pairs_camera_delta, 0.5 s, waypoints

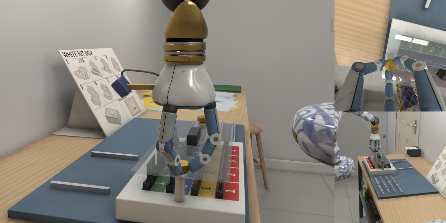R 23 77 489, -1 98 21, 51 -18 84, 21, tips 0 -19 145, 20 5 146, -15 5 145. Base. Camera 298, 2 -98 -21

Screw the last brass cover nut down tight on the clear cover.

position x=-1 y=+2 z=+3 rotation rx=+0.0 ry=+0.4 rz=-0.1 grip=+12 thumb thumb_x=+0 thumb_y=-8 thumb_z=+1 index index_x=+6 index_y=+5 index_z=+0 middle middle_x=-9 middle_y=+5 middle_z=+1 | base forward=+0 left=+0 turn_left=+0.0
